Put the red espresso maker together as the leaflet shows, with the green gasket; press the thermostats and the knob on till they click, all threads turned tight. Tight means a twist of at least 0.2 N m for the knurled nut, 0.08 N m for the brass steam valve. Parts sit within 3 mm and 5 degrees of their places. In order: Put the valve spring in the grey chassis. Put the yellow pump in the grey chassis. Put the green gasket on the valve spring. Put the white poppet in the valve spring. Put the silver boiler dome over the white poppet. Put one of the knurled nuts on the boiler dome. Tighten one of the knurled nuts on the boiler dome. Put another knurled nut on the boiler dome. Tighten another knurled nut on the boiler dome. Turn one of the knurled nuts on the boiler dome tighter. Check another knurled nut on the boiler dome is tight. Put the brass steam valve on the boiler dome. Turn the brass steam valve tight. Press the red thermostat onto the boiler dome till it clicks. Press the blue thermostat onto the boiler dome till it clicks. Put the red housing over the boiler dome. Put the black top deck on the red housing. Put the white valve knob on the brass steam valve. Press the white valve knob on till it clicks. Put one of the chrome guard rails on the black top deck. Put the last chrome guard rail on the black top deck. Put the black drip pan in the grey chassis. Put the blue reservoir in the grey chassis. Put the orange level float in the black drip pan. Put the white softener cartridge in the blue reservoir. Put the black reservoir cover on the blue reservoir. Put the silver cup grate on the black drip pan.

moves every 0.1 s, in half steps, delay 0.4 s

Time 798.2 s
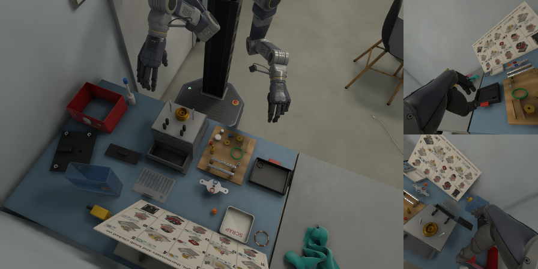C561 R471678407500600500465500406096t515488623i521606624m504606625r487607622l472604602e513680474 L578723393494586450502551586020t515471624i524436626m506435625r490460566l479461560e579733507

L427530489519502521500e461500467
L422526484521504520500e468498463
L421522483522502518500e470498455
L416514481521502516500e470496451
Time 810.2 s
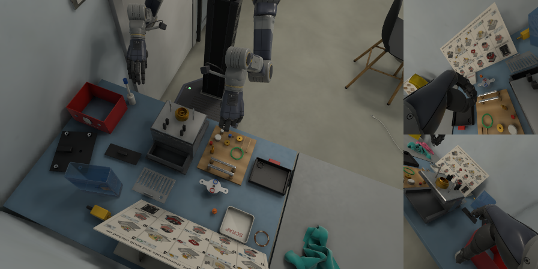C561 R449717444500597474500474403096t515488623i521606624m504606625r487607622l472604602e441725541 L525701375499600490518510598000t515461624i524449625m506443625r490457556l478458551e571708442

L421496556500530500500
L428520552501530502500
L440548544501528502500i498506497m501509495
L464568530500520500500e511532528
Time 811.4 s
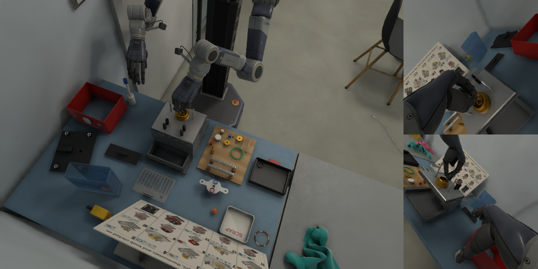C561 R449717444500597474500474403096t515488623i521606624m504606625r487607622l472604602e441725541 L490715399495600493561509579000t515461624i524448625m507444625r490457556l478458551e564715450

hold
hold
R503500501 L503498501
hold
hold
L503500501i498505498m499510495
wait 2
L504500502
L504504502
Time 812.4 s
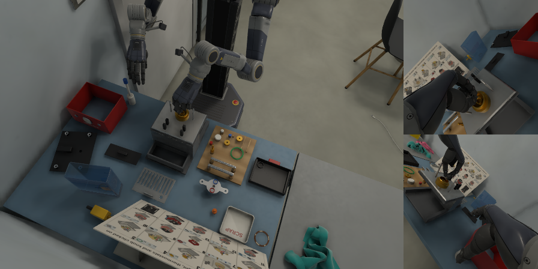C561 R449717444500597474500474403096t515488623i521606624m504606625r487607622l472604602e441725541 L490715399494600493561509579000t515461624i524448625m507444625r490457556l478458551e564715450

L506506503
L506508503
L504508502
L501508502
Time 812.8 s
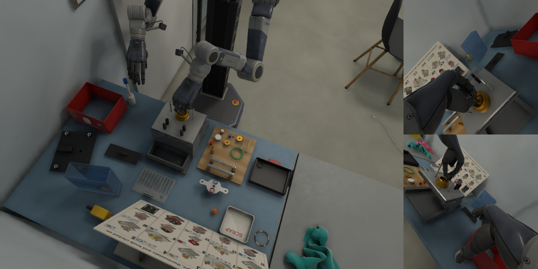C561 R449717444500597474500474403096t515488623i521606624m504606625r487607622l472604602e441725541 L490715399494600493561509579000t515461623i524448625m506444625r490457556l478458551e564715450

L501510502
L503510501
L503510501
L501510502
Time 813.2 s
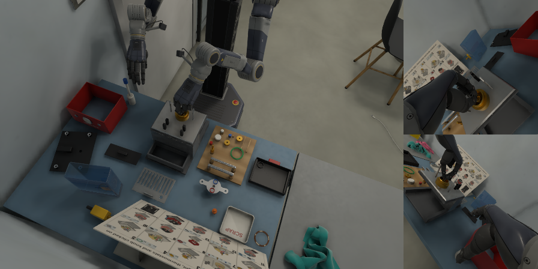C561 R449717444500597474500474403096t515488623i521606624m504606625r487607622l472604602e441725541 L491717400494600493561509579000t515461623i524448625m506444625r490457556l478458551e565717452

L503508501
L503504501
hold
hold
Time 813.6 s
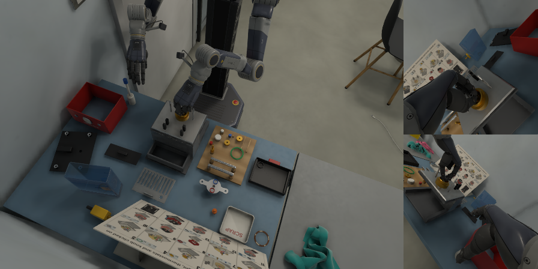C561 R449717444500597474500474403096t515488623i521606624m504606625r487607622l472604602e441725541 L491720400495600493561509579000t515461623i524448625m506444625r490457556l478458551e565718453

R503498501
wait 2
Lt500491497i499504499m499508496
Lt500497499i500501500m500503499
Lt500501500i500499500m500499500
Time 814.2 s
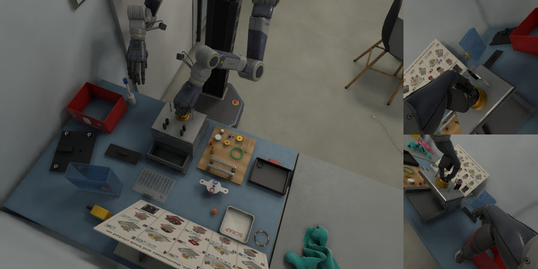C561 R449717444500597474500474403096t515488623i521606624m504606625r487607622l472604602e441725541 L491720400494600493561509579000t515461623i524448625m506444625r490457556l478458551e565718453

Lt500502500i500498500m501498500
Lt500503500i500497500m500496500
Li500497500
Lt500503500
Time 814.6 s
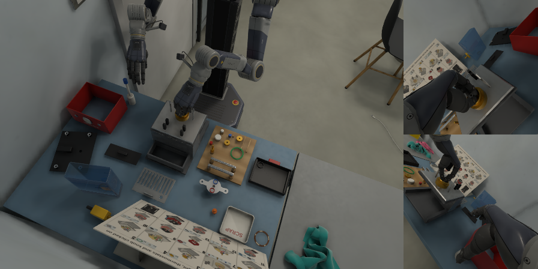C561 R449717444500597474500474403096t515488623i521606624m504606625r487607622l472604602e441725541 L491720400494600493561509579002t515462624i524447625m506443625r490457556l478458551e565718453

Lt500503500i499499499
Lt500504500m500496501
L503492501t500504501
L503482501m501495501
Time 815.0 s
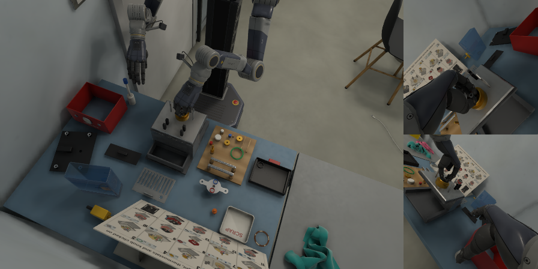C561 R449717444500597474500474403096t515488623i521606624m504606625r487607622l472604602e441725541 L491720400494600493561509579005t516463623i524444625m506442624r490457556l478458551e565718453

L503472501t500505502
L502470503t500501501i500498501m500500501r500502502l500501502
L500476504i500497501m500502500r500501504l500501503
L499482503r500502507l501503504
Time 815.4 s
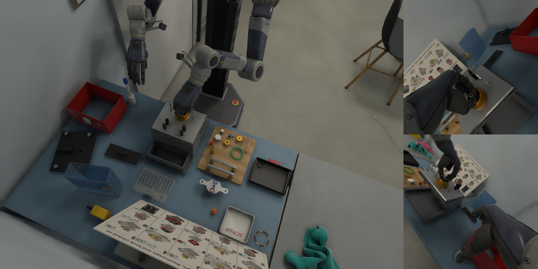C561 R449717444500597474500474403096t515488623i521606624m504606625r487607622l472604602e441725541 L491719399495600493561509579009t515465623i523443624m506439625r490457556l478458551e565717453

L501490502l501501505
Lr500500504
Lr500500502l500500503
Lr500500502
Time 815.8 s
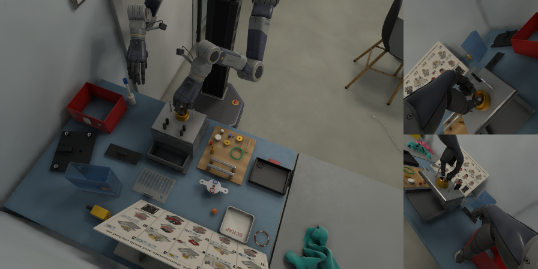C561 R449717444500597474500474403096t515488623i521606624m504606625r487607622l472604602e441725541 L491713400494600493561509579012t515466624i523440625m507439625r490459561l478461554e564715450

Ll500500502
Rr500499500 Lr500500502
Ri501500500m501500500r500480501l501492504
Ri502500500m502500500r501448487l503463506 Lr500501501
Rr502437457l507439486
Ri502500500r502457447l506445457
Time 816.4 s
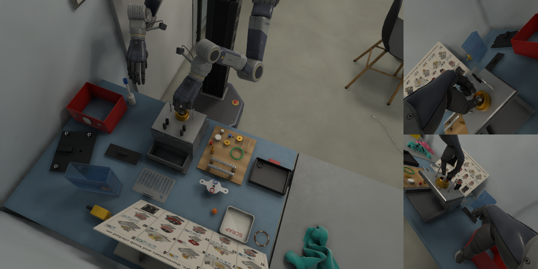C561 R449717444500597474500474403096t515488623i521606624m504606625r487607622l472604602e441725541 L491713400494600493561509579012t516466624i523440625m507439625r490459565l478461559e564715450

Rr502485460l504473453
Rr501498486l501496471
Rr500500498l500501493
Rr500500497l501500497
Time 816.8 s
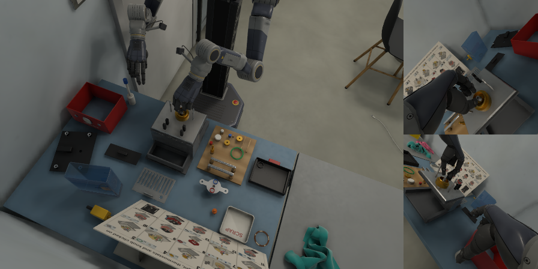C561 R449717444500597474500474403096t515488623i523605624m506606625r489541584l478543590e441725541 L491713400494600493561509579012t516466624i523440625m507439625r490460566l478461559e564715450

Rr500500498e517508490
Rr500500498e538518481
Rr500501499e543520478
Rr500501499e539516480
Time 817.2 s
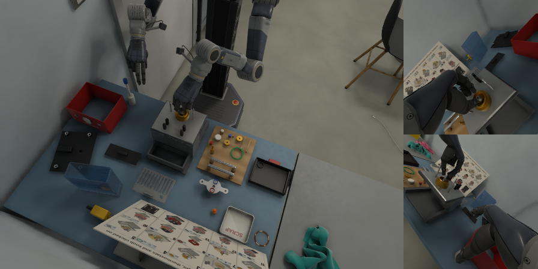C561 R449717444500597474500474403096t515488623i524605624m506606625r490540569l479539561e441725541 L491713400495600493561509579012t516466624i523440625m507439625r490460566l478461559e564715450

Re536512482
L501498502
hold
hold
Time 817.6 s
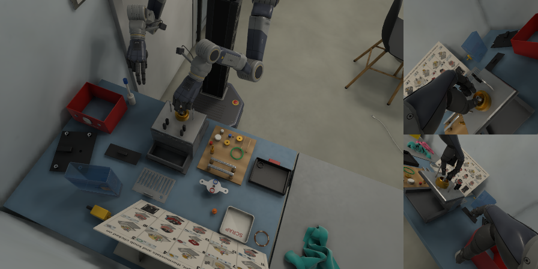C561 R449717444500597474500474403096t515488623i524605624m506606625r490540567l479539560e450729537 L491713400495600493561509579012t516466624i523440625m507439625r490460566l478461559e564715450

R501474502t500502501i500497501m500498500 L504468502
R501448502t500510501i500487501m500490500 L513438502
R501430502t500511501i500486501m500488500 L537424504498502504500
R501420502t500513501i500488500m500488500 L564428507496502505500
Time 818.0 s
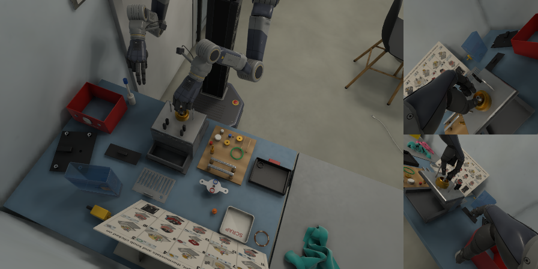C561 R449717444500597474500474403096t515488623i524605624m506606625r490540566l479539559e453730536 L491713400494600493561509579012t516466624i523440625m507439625r490460566l478461559e564715450

R503414501t500512500i500490500m500488500 L589450507496502505500
R503416501t500512500i500489500m500488500 L606476509495504503500
R503432501t500511500i500491500m500488500 L613492509493502504500e561528527
R503450501t500512500i499496500m500495500r500500499 L612498510494502506500
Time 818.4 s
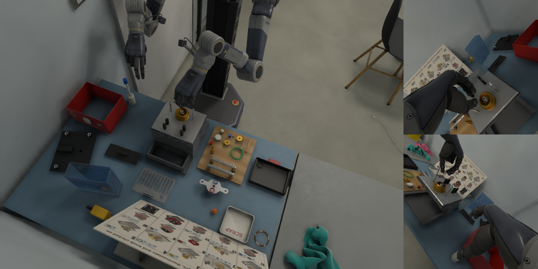C561 R449706444500597474500474403082t515498624i524592626m506596625r490540566l479539559e436722527 L496700400493599491561512578012t516466624i523440625m507439625r490460566l478461559e564710445

R504474502t500501500i500498500m500498500 L612500510496502505500
R501492502t500506499i500495499m500495499 L612500510496502505500
Rt501522496i499486498m500486497r500500497l500501498 L611498508496502505500
Rt500506500i500497500m500497500r499500500l500501500 L606498509495502503500
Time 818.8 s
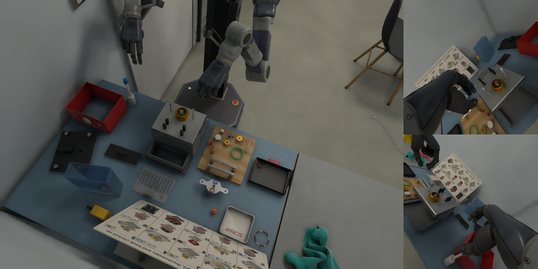C561 R449688444500597474500474403053t515513625i524580626m506581625r490540566l479539559e424710517 L522695402488598486562519576012t516466624i523440625m507439625r490460566l478461559e577716450

Rt500494501i500505501m501504501r500500501l500500501 L587500508497502502500
L561500507497502502500
L532500505
Rm500501500
